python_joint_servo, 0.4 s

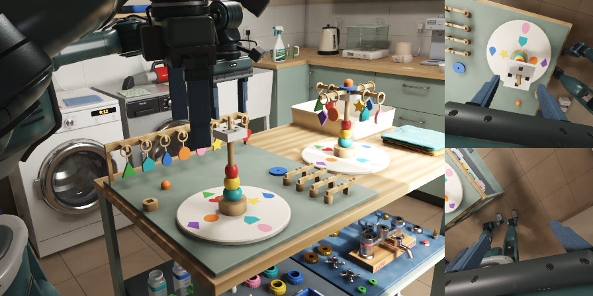R joints 123 66 -92 120 -64 107 -122, 339 -271 1237, 0 0 -100, 0 -100 0, 110. L joints 94 31 -83 86 -88 99 -15, 511 141 1133, 0 0 -100, -94 -34 0, 68. Torso joints 496. Base. Camera 252 -735 1372, 25 91 -34, 96 -28 -5
right.servo_j([2.151, 1.145, -1.614, 2.093, -1.109, 1.863, -2.130])
right.gripper.move(0.110)
left.servo_j([1.635, 0.543, -1.444, 1.496, -1.529, 1.732, -0.261])
left.gripper.move(0.068)
torso.move(0.496)
base.move(0.000, 0.000, 0.000)

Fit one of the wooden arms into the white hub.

right.servo_j([2.148, 1.150, -1.615, 2.089, -1.113, 1.863, -2.138])
left.servo_j([1.635, 0.535, -1.446, 1.488, -1.530, 1.733, -0.261])
base.move(0.004, -0.002, -0.027)
